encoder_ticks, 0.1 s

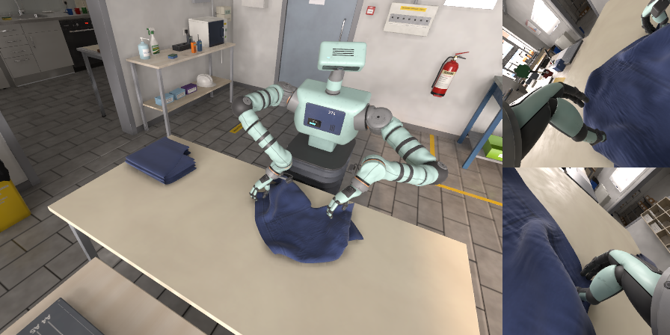R joints 101 37 -110 106 -152 96 -69, 496 -110 13, 0 0 -100, 79 -62 0, 24, tips 13 23 103, 17 58 105, 3 61 104. L joints 51 66 -33 115 88 -81 47, 519 215 133, 0 0 -100, -87 50 0, 59, tips 12 -4 105, 18 -75 105, 3 -75 105. Torso joints 210. Base. Camera 1267 248 811, -71 -38 -60, -51 86 5
3199,2468,799,3257,323,3140,1258,24,13,23,103,17,58,105,3,61,104,2627,2798,1673,3356,3048,1128,2580,59,12,-4,105,18,-75,105,3,-75,105,210,0,0,2048

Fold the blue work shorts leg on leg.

3195,2468,799,3255,324,3137,1257,39,12,12,104,18,65,105,3,64,105,2628,2797,1672,3354,3049,1127,2579,59,13,-3,104,18,-75,105,3,-75,105,210,0,0,2048
